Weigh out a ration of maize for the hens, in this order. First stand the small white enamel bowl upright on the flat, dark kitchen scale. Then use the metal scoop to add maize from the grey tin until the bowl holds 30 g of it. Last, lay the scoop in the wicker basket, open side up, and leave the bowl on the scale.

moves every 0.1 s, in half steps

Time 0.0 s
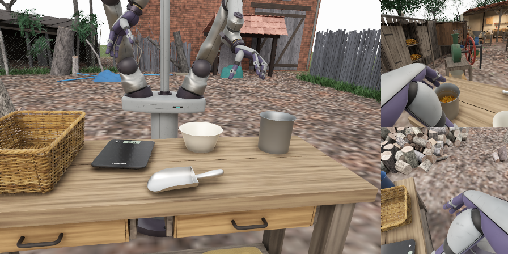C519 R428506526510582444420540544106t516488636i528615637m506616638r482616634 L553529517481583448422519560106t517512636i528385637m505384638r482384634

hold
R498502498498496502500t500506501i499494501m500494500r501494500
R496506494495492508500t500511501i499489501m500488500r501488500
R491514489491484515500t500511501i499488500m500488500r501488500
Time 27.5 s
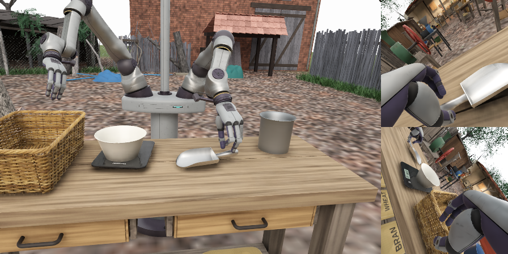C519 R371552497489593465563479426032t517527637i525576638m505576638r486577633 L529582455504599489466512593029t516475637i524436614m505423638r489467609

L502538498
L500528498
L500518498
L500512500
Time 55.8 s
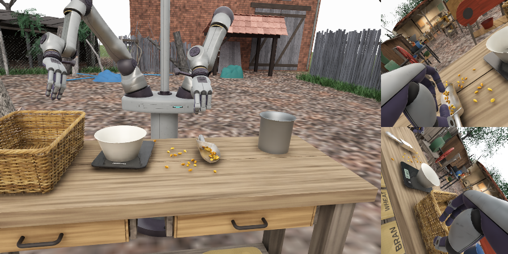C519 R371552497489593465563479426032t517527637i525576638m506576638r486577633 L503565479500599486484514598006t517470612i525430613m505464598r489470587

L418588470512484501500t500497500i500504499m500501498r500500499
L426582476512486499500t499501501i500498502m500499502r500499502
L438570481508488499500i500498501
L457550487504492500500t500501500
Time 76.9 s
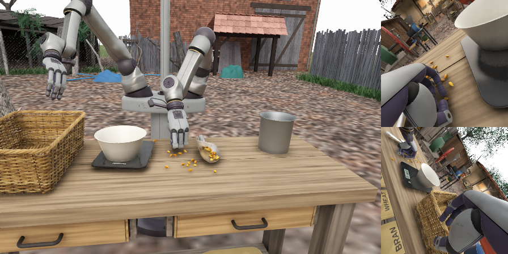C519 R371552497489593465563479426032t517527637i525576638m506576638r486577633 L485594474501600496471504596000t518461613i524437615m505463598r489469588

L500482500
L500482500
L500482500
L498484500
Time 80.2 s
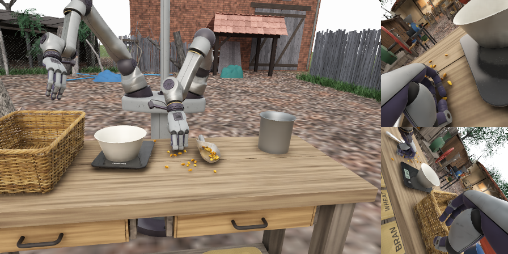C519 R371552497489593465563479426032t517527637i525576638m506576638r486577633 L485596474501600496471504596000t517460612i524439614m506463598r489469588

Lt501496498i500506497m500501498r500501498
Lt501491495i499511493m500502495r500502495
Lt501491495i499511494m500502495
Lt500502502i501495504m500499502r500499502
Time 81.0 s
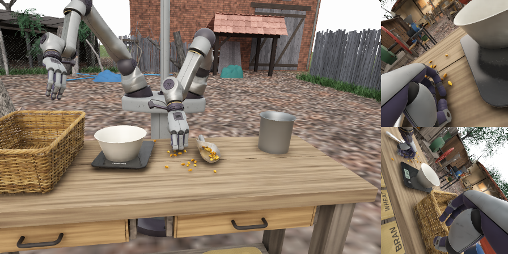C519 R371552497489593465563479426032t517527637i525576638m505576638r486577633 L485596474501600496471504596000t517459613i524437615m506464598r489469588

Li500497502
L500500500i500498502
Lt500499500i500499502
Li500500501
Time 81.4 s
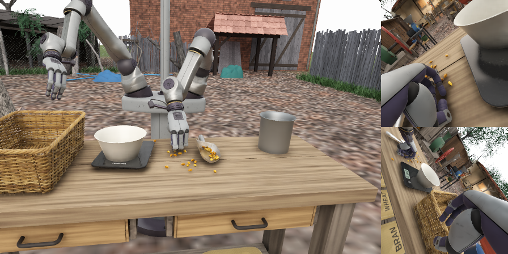C519 R371552497489593465563479426032t517527637i525576638m505576638r486577633 L485596474501600496471504596000t517459613i524436616m505464598r489469588

Li500501501
Li500501500
Li500501500
Li500501500
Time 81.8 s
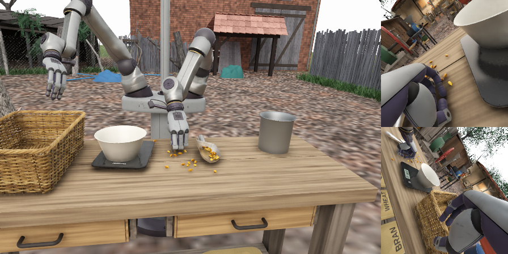C519 R371552497489593465563479426032t517527637i525576638m505576638r486577633 L485596474501600496471504596000t517458613i524438615m506464598r489469588

Li500501500
hold
hold
L500496500
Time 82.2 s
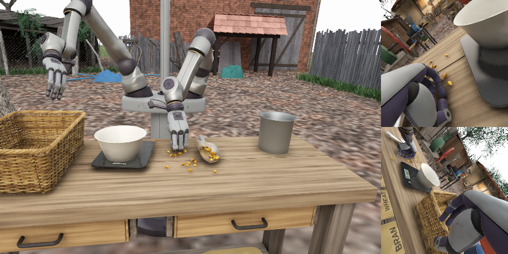C519 R371552497489593465563479426032t517527637i525576638m505576638r486577633 L485596474501600496471504596000t517458613i524439615m505464598r489469588

L500490500
L500486500i500500499
L500484500
L500482500
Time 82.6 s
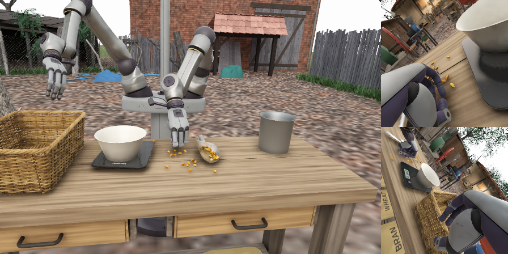C519 R371552497489593465563479426032t517527637i525576638m506576638r486577633 L486593474501600496471504596000t517458613i524439614m505464598r489469588

L500482500
L500482500
L500484500
L500490500
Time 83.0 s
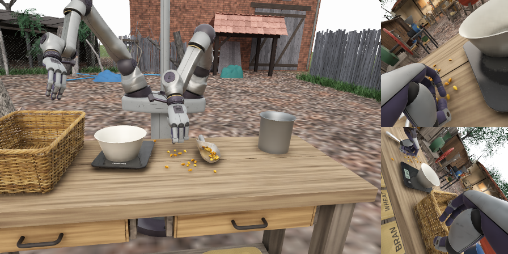C519 R371552497489593465563479426032t517527637i525576638m505576638r486577633 L486589474501600496471504596000t517458613i524439614m506464598r489469588

hold
hold
hold
hold
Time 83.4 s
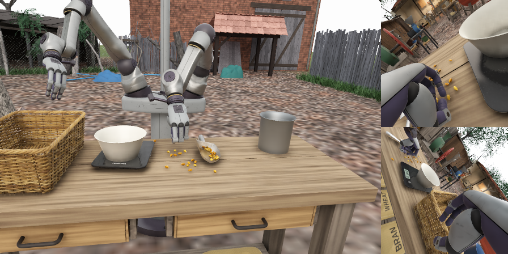C519 R371552497489593465563479426032t517527637i525576638m505576638r486577633 L486589474501600496471504596000t517458613i524439614m506463598r489469588

L499486492500502500500
L499472488502506500500
L499466486502506502500
L499470486502506502500
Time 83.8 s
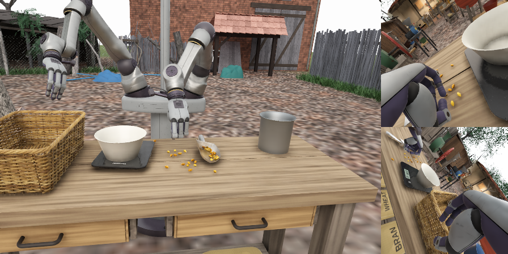C519 R371552497489593465563479426032t517527637i525576638m506576638r486577633 L485584471500600498475502597000t517458613i524439614m505463598r489469588

L499482492
hold
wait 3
Lt500501500i500499502
Lt501506508i500491513m500495509
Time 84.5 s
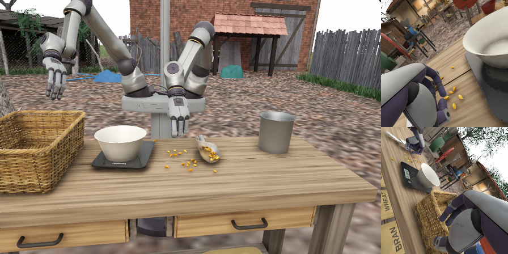C519 R371552497489593465563479426032t517527637i525576638m505576638r486577633 L485582471500600498476502597000t517459613i524438615m505463599r489469588

Lt504523521i502472524m500476528
Lt500540522i504455520m500446537
Lt494544512i503461509m500439528
Lt498527503m500456511
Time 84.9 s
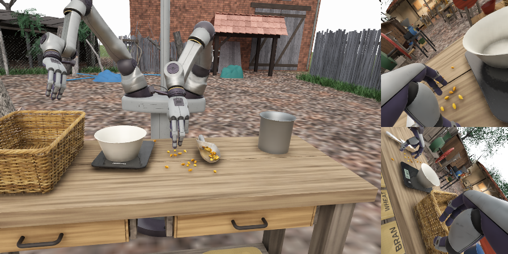C519 R371552497489593465563479426032t517527637i525576638m506576638r486577633 L485582471500600498476502597088t516503637i528392639m506405638r489469588

Lt500515499m500470501
Lt501506499i501494499
hold
hold
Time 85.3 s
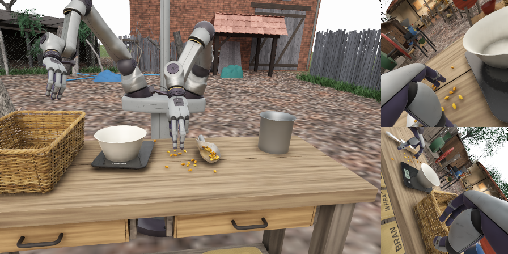C519 R371552497489593465563479426032t517527637i525576638m505576638r486577633 L485582471500600498476502597106t517512636i528385637m505384638r489469588

hold
Lt500491501i499508501m500506500
Lt500488501i499512501m500511500
Lt500488500i499512500m500512500
Lt500489500i499510500m500512500
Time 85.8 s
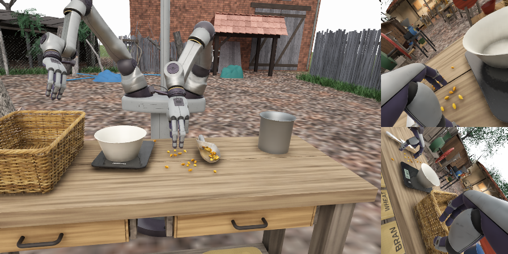C519 R371552497489593465563479426032t517527637i525576638m505576638r486577633 L485582471500600498476502597086t517499637i527398638m505396638r489469588

Lt500488500i499511500m500512500
Lt500486500i499511500m500512500
Lt500488500i499510500m500512500
Lt500489500i499511500m500512500
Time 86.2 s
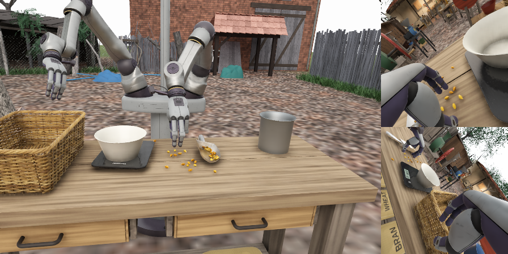C519 R371552497489593465563479426032t517527637i525576638m506576638r486577633 L485582471500600498476502597056t517484637i526411638m505412638r489469588

Lt500491500i499512500m500512500
Lt500491500i499512500m500512500
Lt500491500i499512500m500511500
Lt500491500i499507500m500506500
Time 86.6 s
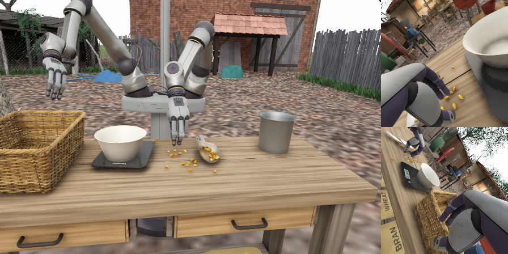C519 R371552497489593465563479426032t517527637i525576638m506576638r486577633 L485582471500600498476502597029t517472637i524427638m506427638r489469588

Lt500497500i500504500m500504500
Lm500501500
Lt500497499i500503499m500503499r500500499
Lt500498500i500500499m500501500r500500501
Lr500500501
Li500499500
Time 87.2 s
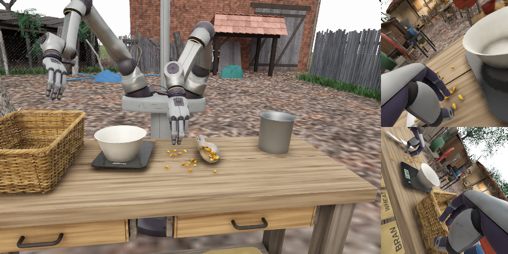C519 R371552497489593465563479426032t517527637i525576638m506576638r486577633 L485582471500600498476502597023t517468637i524429637m506429638r489469588

hold
hold
hold
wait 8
L500514502
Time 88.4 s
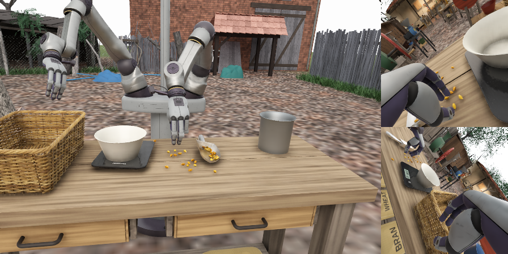C519 R371552497489593465563479426032t517527637i525576638m506576638r486577633 L485582471500600498476502597023t517468637i524429638m505429638r489469588

L500528502
L500536502
L500536502
L500528502
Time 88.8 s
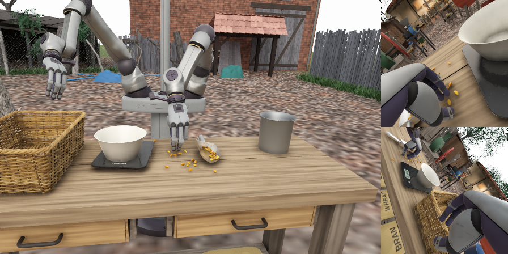C519 R371552497489593465563479426032t517527637i525576638m506576638r486577633 L485589471500600498476502597023t517468637i524429638m506429638r489469588

L500516502
hold
L500510500
hold
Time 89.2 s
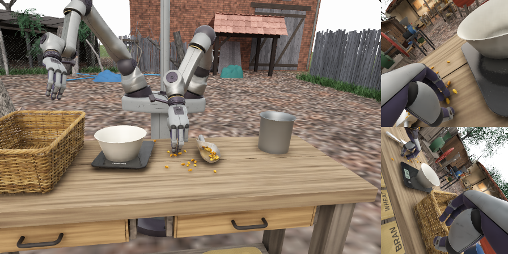C519 R371552497489593465563479426032t517527637i525576638m505576638r486577633 L485590471500600498476502597023t517468637i524429638m506429638r489469588

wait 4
Lt500499500
hold
Lt500496500i500503500m500505500
Lt500495500i500504500
Li500504500m500506500
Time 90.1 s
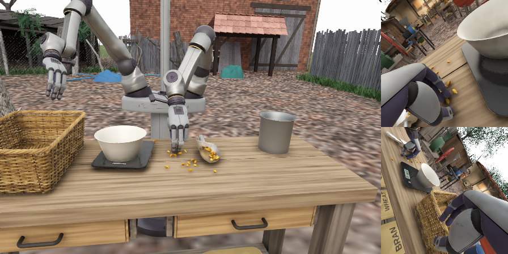C519 R371552497489593465563479426032t517527637i525576638m506576638r486577633 L485590471500600498476502597018t516467637i524432638m506434638r489469588

Lt500494500i500504501m500506500
Lt500493500i500504501m500506500
Lt500492499i500505500m500506500
Lt500491499i499507500m500506500
